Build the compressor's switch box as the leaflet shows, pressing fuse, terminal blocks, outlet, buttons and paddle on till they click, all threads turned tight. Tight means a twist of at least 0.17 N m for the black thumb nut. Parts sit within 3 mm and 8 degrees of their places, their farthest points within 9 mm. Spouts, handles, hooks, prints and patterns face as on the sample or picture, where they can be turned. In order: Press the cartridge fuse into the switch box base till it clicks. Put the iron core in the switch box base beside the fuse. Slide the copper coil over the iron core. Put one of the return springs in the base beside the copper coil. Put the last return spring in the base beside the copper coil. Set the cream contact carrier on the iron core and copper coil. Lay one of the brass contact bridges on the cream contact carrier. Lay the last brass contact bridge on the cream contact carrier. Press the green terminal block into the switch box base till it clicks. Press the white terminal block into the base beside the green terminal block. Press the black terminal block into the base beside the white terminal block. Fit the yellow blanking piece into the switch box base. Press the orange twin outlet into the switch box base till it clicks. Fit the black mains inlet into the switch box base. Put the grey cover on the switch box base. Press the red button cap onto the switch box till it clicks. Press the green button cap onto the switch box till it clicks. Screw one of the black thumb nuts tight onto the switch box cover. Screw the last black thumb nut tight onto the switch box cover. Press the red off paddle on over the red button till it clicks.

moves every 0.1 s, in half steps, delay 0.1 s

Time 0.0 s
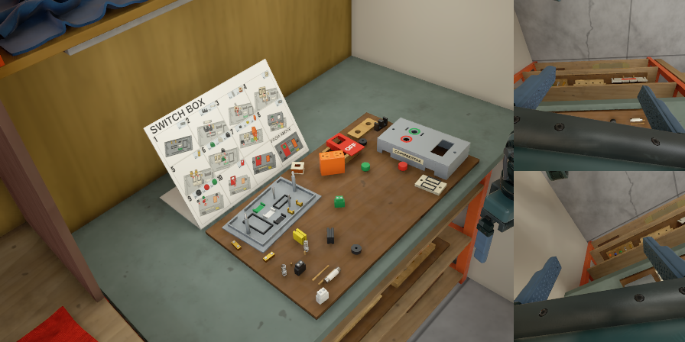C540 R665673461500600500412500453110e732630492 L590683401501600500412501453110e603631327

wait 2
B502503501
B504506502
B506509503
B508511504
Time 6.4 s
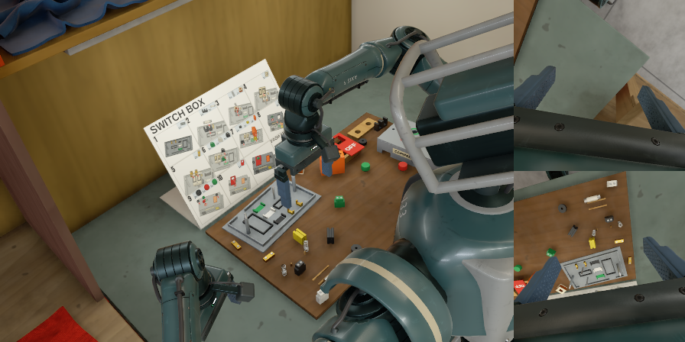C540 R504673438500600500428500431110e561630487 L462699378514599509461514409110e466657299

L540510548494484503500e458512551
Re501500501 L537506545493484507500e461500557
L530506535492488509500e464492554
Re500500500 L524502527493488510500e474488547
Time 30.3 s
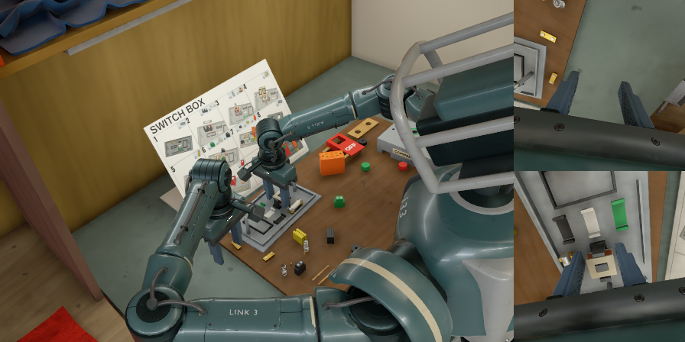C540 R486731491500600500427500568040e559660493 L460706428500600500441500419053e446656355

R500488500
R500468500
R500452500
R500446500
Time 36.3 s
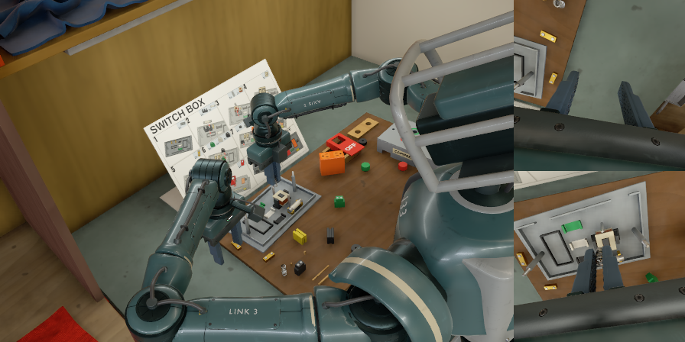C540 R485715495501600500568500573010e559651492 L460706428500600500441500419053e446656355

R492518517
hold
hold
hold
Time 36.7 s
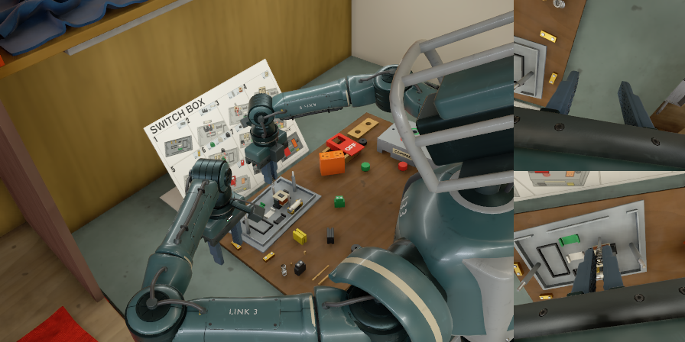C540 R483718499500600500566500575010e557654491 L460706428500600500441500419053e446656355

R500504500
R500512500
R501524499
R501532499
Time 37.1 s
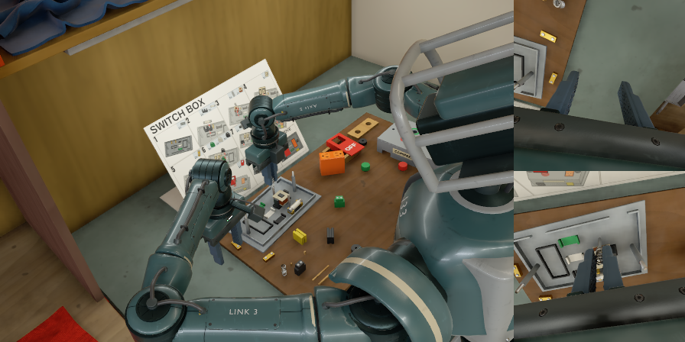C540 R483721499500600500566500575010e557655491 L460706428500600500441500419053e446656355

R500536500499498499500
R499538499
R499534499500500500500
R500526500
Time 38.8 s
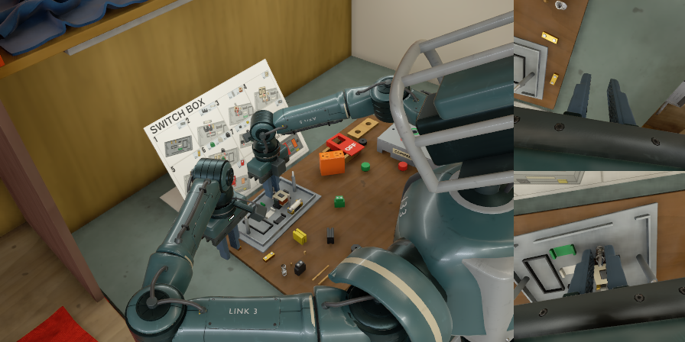C540 R483729499501600500566499575016e556660490 L462706428500600500442500419023e446656355

R521432501500492500500 L574514516500494500500
R544438501500480500500 L584528517500494500500
R569448501500470500500 L584540517501494499500
R586462500500464500500 L571548513501494499500e506516542
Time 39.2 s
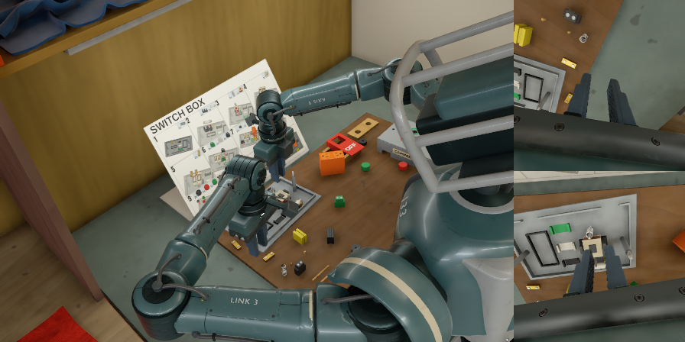C540 R490715499501600500557499582016e562652495 L478710432500600500445500417023e446657363

R593472502499460499500 L552550509
R595480500499458499500 L531544505499498499500
R598484500499456499500 L514536503
R598490500499456499500e594490521 L504524501
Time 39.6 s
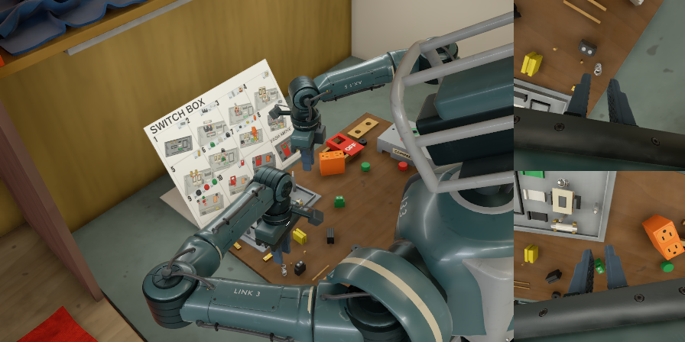C540 R510709499500600501530499595016e582646504 L488720434500600499447499415023e448662370

R598494500500458500500e595490514
R598500500500458500500 L500502500
R598502500499456499500
R596504502499456499500
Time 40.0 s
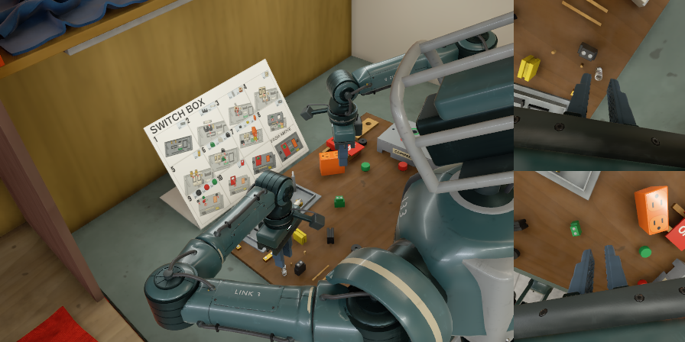C540 R535708499500600501493499600016e609646508 L488723434501600499447500415023e448663371

R596506502499458499500
R598510500500458497500
R596514502499458499500
R593516502500460500500
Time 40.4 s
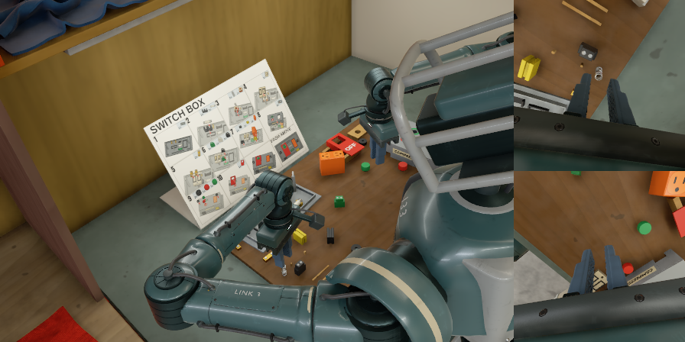C540 R554709499500600501465499594016e625649506 L488722434501600499447500415023e448663371

R593522499500460500500
R593528499500458497500
R591536502500460497500
R578542500500466500500
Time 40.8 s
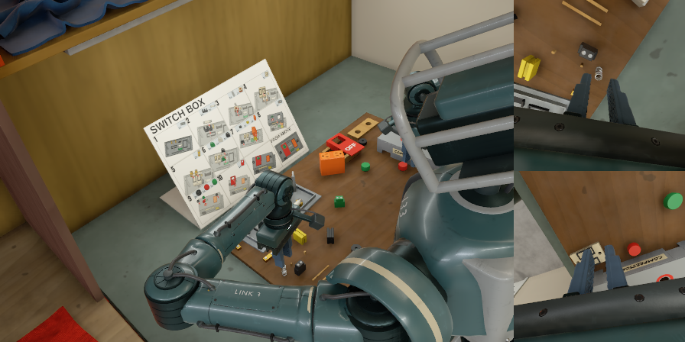C540 R575715499500600501438500578016e647656497 L488722434501600499447500415023e448663371

R562548499500472500500
R540546500499480499500
R520538500499490499500
R507524501
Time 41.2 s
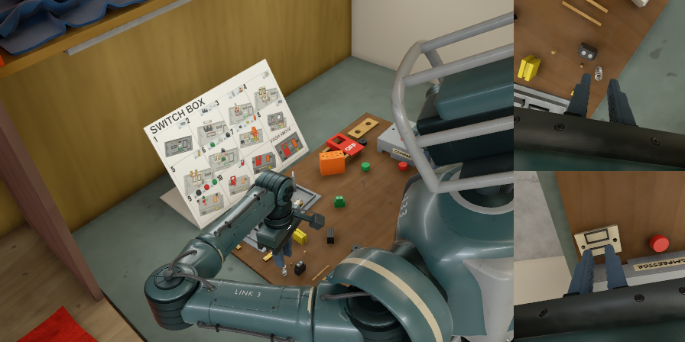C540 R587725499501600500424500565016e660660488 L488722434501600499447500415023e448663371

R501510501
R500502500
hold
hold
L500518500
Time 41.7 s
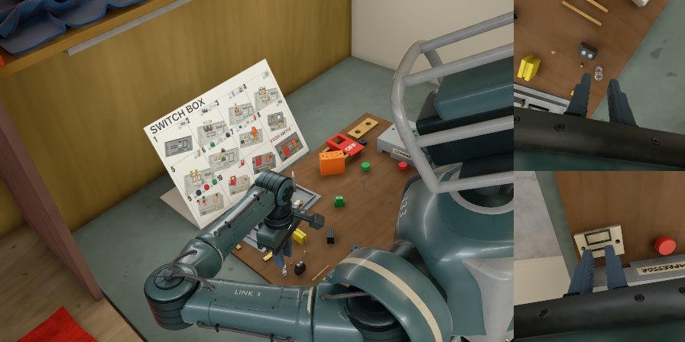C540 R587727499501600500424501565016e660661487 L488722434501600499447500415023e448663371

L500534500
L500536500
L500530500
L500518500
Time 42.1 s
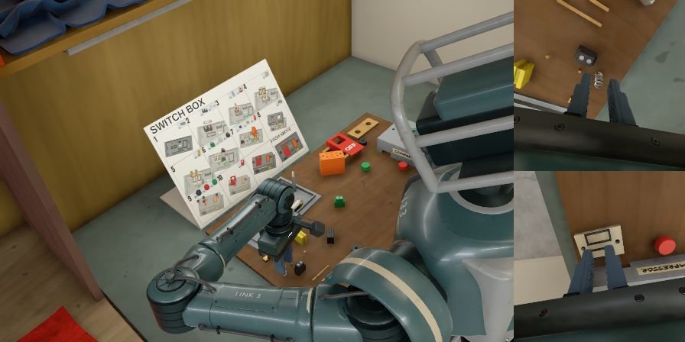C540 R587727499501600500424500565016e660661487 L489730434501600499447500415023e448667371

hold
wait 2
L500500500500500500485
hold
hold
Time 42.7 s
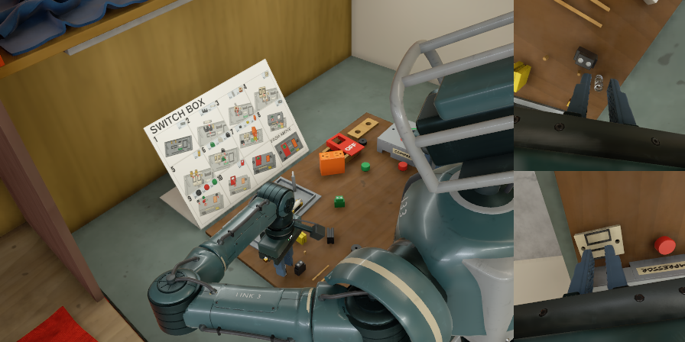C540 R587727499501600500424500565016e660661487 L488730434501600499447500415023e449667371

hold
hold
hold
L500488500500500500497
L500466500
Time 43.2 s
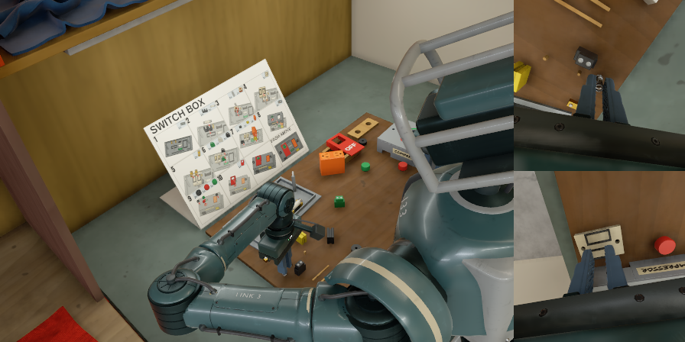C540 R587727499501600500424500565016e660661487 L488730434501600499447500415011e449667371

L500448517
L505442544500502500500
L508446572500506500500e519470563
L510458590500508500500e528472577
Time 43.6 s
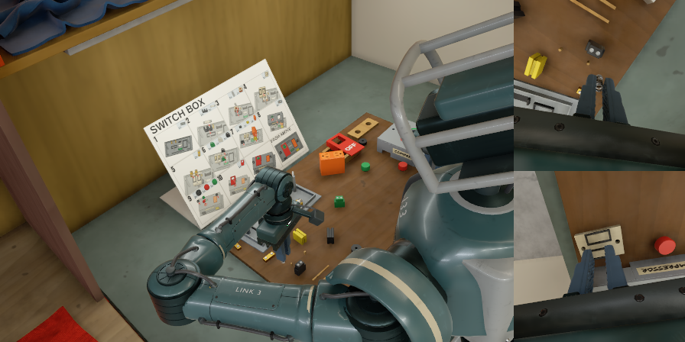C540 R587727499501600500424500565016e660661487 L489720438501600500447500415010e449663375

L511470603500510500500
L511482606500510500500
L510488607501510501500
L510494607501510501500
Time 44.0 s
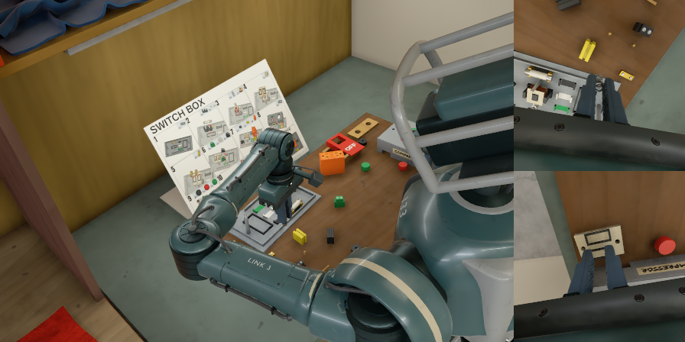C540 R587727499501600500424500565016e660661487 L492713463501600499440500420010e461659398

L510502599501508501500
L510510588503508500500
L506516565503506500500
L502522541501504501500
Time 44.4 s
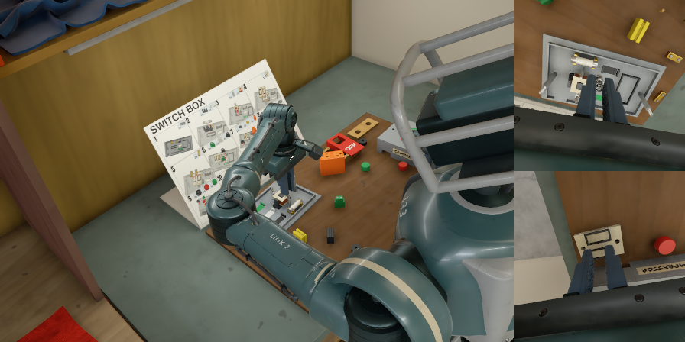C540 R587727499501600500424500565016e660661487 L494713482501600499436500424010e472659410

L499518521
L500508508
hold
L500502500
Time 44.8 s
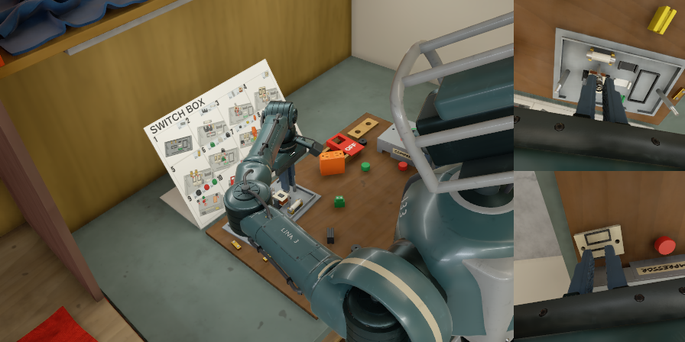C540 R587727499501600500424500565016e660661487 L494716488501600500434500425010e477661415

hold
R500502500500500500540 L499504499
R500506503500500500540 L499508499499500499500
R500510503500500500540 L499516499
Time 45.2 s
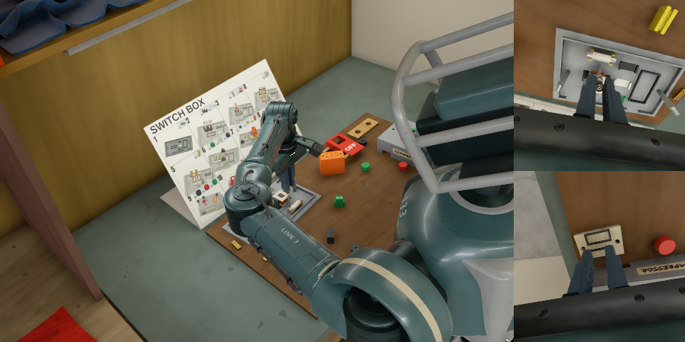C540 R587727499501600500424500565022e660661487 L494717488501600500434500425010e477661415

R499512501500500500540 L501526499
R500512500500500500540 L500536500e501512499
R500514500 L500540500e501510499
R500516500 L500536500e501514499
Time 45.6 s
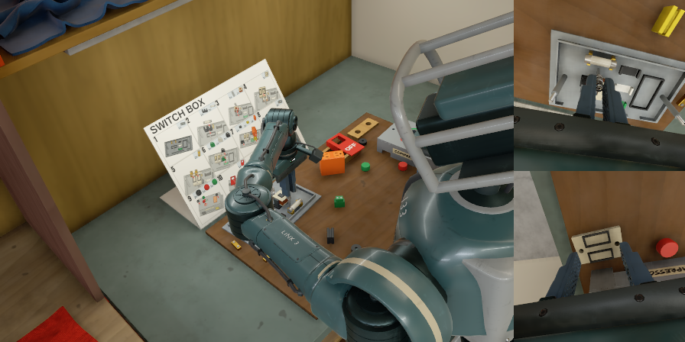C540 R587730500501600500424501565058e659660488 L494722487501600499434500425010e478664415

R500516500 L500530500
R500514500 L500518500
R500516500 L500508500
R500516500
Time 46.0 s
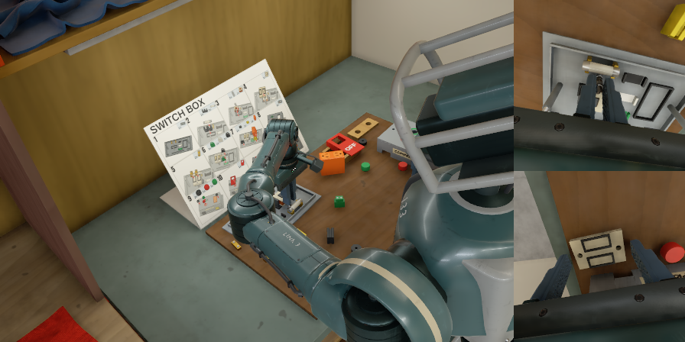C540 R587733500501600500424500565080e659661488 L494729487501600499434500425010e478667415

R500510500
hold
hold
R500500500500500500484 L500502500500500500506
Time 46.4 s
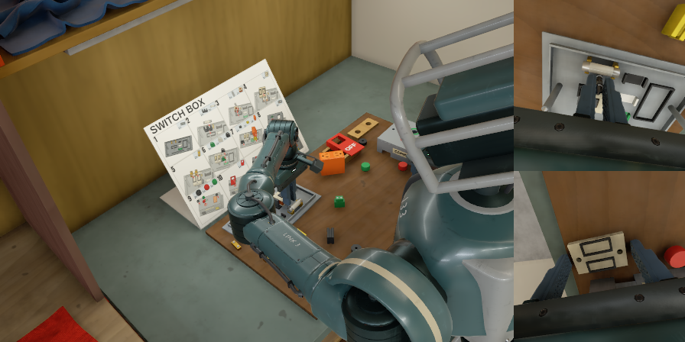C540 R587736500501600500424500565080e658661489 L494729487501600499434500425010e478667415

hold
hold
hold
R500496500 L500496500
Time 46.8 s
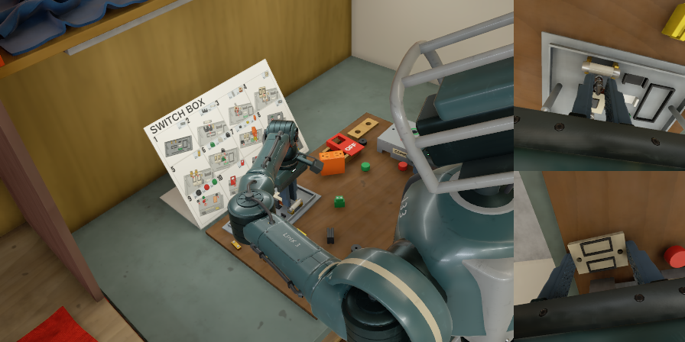C540 R587736500501600500424500565067e658661489 L494729487501600499434500425016e478667415

R496478499500500500495 L500478500
R487456499 L499460499
R466436498 L494456489500502500500
R442428496 L490462473500504500500
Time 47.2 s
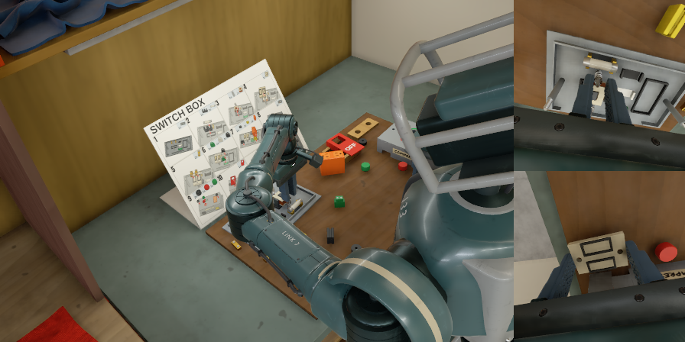C540 R584727499501600500424500565067e657660490 L494722486501600499434500425016e476664414

R421434495e428468550 L478474448500506500500
R407446496e409458556 L469482425500508500500
R401456496 L465492413500508500500
R397466494 L464502409499508499500
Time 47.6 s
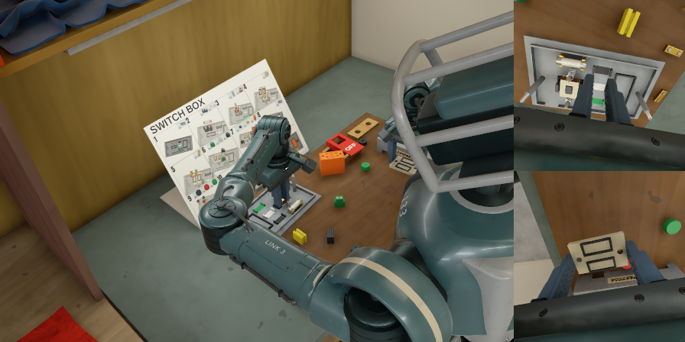C540 R564714498501600500424501565067e638652502 L487718471500600500430500429016e463661401

R394474494 L464512409499510499500
R392480493501502501500 L464520411499510499500e452506417
R394484494 L469528428500508500500e467508434
R392488496 L478532445500506500500e477510447
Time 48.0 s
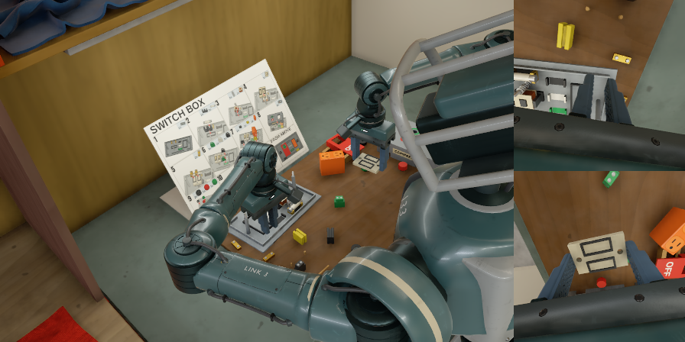C540 R543709497501600501425500566067e619648507 L480721455501600500426501433016e454662387

R391496494 L487534465
R392500493 L493526485
R392504493e394498483 L498516493
R392510496e398502476
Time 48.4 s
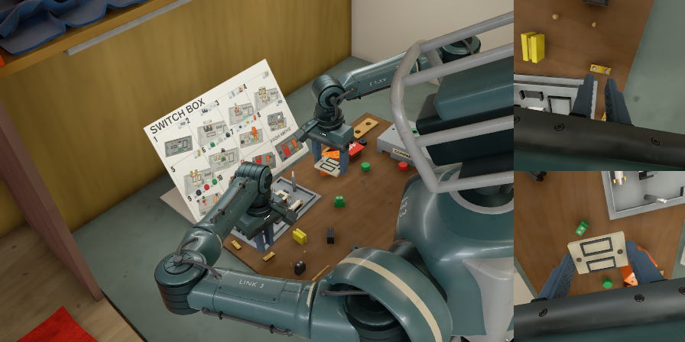C540 R518708495501600500425500566067e595646507 L478727448501600500424501435016e451665379

R395520496e401512470 L500500500
R400528497
R417538497
R438544498
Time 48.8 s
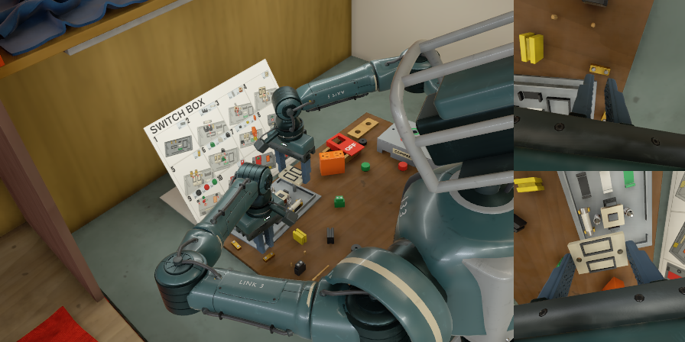C540 R496713494501600500425501566067e572649500 L478727448501600500424500435016e451665379

R463540500
R483532503
R494518503
hold
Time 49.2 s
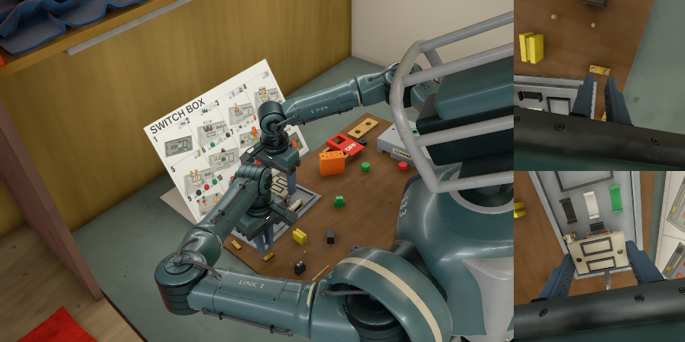C540 R489721494500600500425500566067e562655495 L478727448501600500424500435016e451665379

hold
R501504501 L500516500500502500526
R501508501 L500532500
R500516500 L501536499500500500500
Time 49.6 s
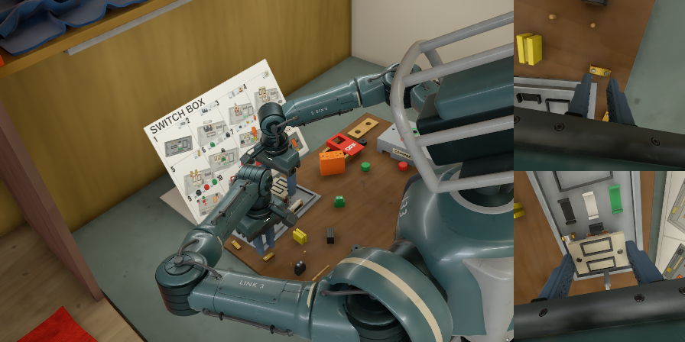C540 R489722494500600500425500566067e562655495 L478730448501600500424500435026e451666379

R500520500 L501530501
R500518500 L501516501
R500514500 L500504500
R500508500
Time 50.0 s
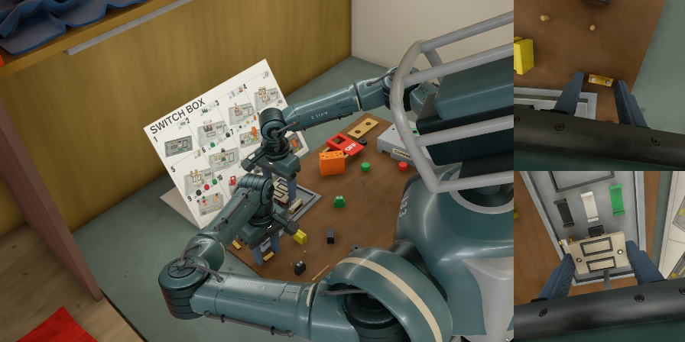C540 R489726494500600500425500566067e562657495 L478735448501600500424500435042e451669379

hold
hold
R500502500499500501510 L500500500500500500484
R500502500499500501508
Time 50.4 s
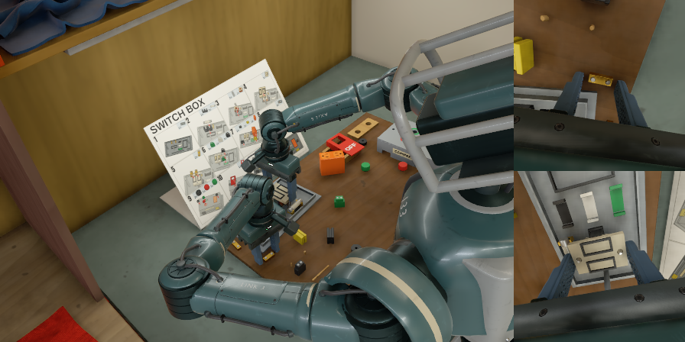C540 R489726494500600500425500566067e562657495 L478735448501600500424500435041e451669379

hold
L500500500500500500495
R500496500
R503478500
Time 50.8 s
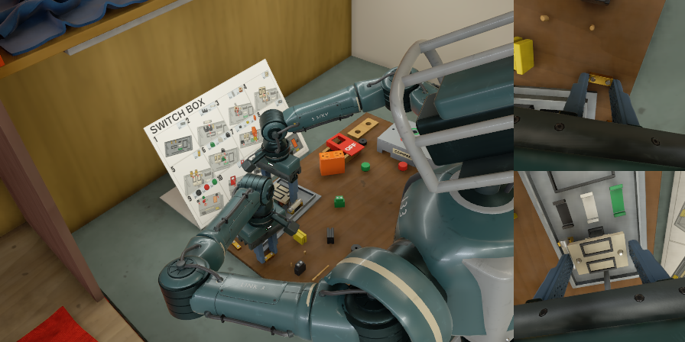C540 R489727494500600500425500566075e562658495 L478735448501600500424500435029e451669379

R508456500
R531444500501496499500
R555442498500494500500 L500498500
R578448498500492500500 L501482504500504500500
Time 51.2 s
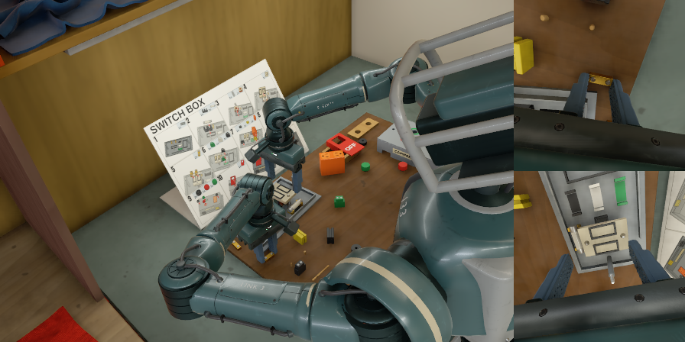C540 R493717494500600500423500564075e566653497 L478735448501600500424501435029e451669379

R592458497500490500500 L504462513500510500500
R596468496499488499500 L507452530500526500500
R599476496499488499500 L513452547500540500500
R600482497499488499500e595484517 L516460558500548500500
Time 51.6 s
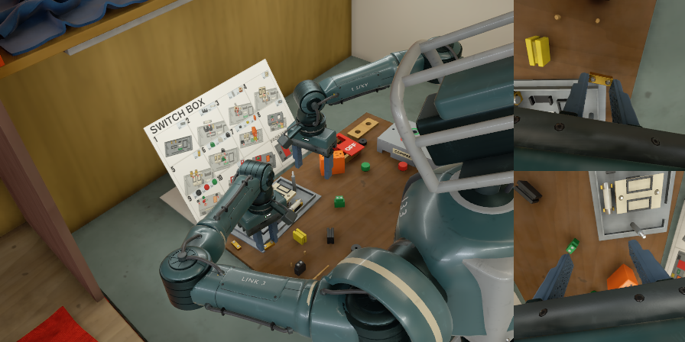C540 R513708493499600501419499558075e584647505 L479727453501600500416501446029e452666382

R598486497500490497500 L518468562500550500500
R585492496500490497500 L518476562500552500500
R569496498499492499500 L518482562501554501500e536488558
R551500499499494499500 L516486563501556501500e539488555
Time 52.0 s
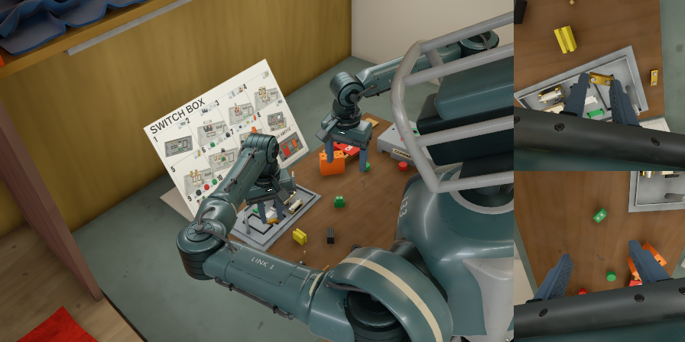C540 R533706492500600501414499552075e604645508 L483720466501600499402501483029e458663394

R534504500 L516488563500554500500e543492553
R517504500 L516492563500554500500e549498556
L516494563501554501500e552496553
L518498562501554501500
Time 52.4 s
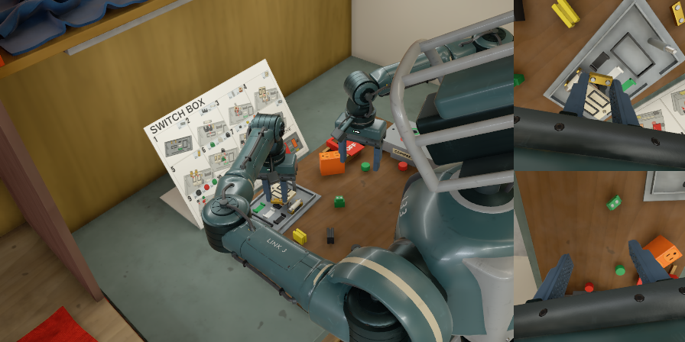C540 R539706492500600501413500550075e612645507 L487718480501600499403502524029e468661406

L518502559500552500500
L515508554500546500500
R500502500 L510512544503538500500
L507516530503526500500
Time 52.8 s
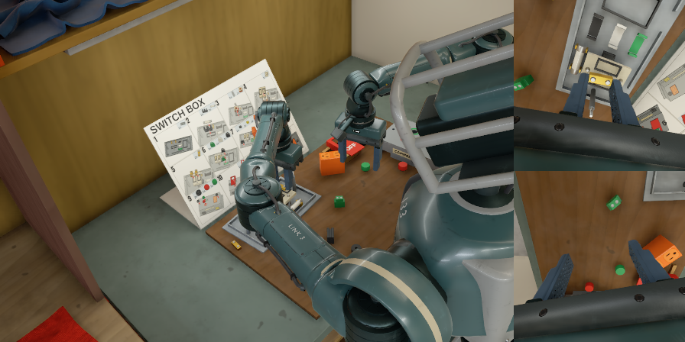C540 R539706493500600500413500550075e612646507 L491719494501600499420502560029e485662419

L506516517500516500500
L503510508
L500502503501502501500
hold
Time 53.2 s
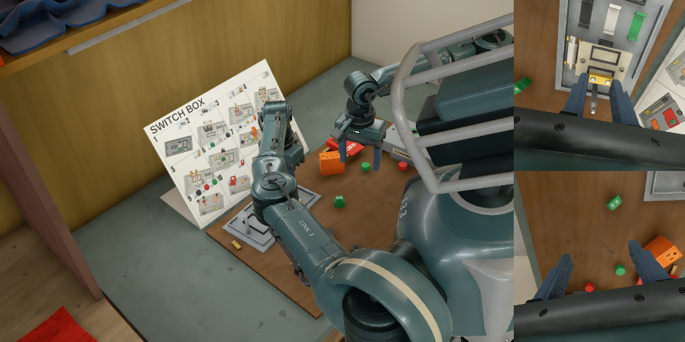C540 R539706492500600500413500550075e612646507 L492721496501600499425502566029e489664422

L499500499500500500500
hold
hold
L501502499
L500504497
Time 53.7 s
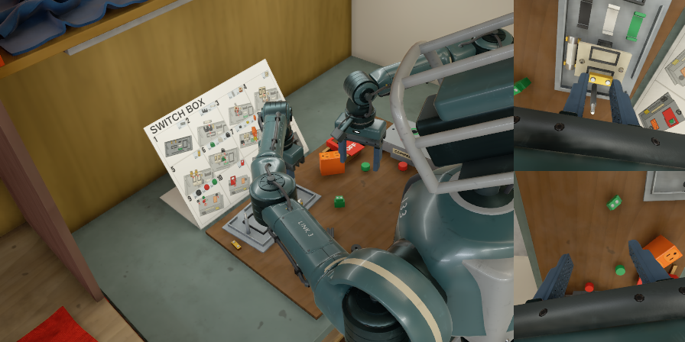C540 R539706492500600500413500550075e612646507 L492721496501600500425501566029e489664421

L499506499
L500506500500498500500
L501504499
L501504499
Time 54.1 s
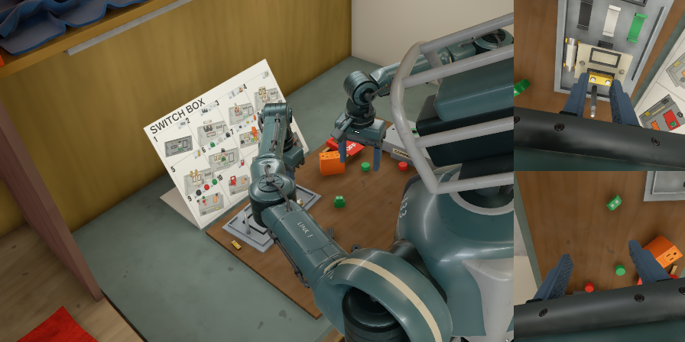C540 R539706492500600500413500550075e612646507 L492723496501600500425501566029e488664421

L500504500
L499504501
L500502503
L500504503
